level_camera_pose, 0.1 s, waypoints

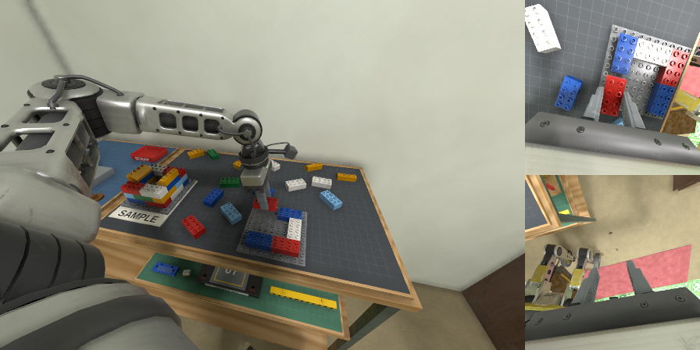R 435 223 -8, 0 100 0, 97 0 -23, 48. L 8 340 346, 20 98 -4, -21 0 -98, 30. Base. Camera 406, 0 59 81, 100 0 0
R609556248500600500597500477048 L502585336520598496479500402030 B500500500

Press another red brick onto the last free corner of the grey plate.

L503585335520598495477500403000
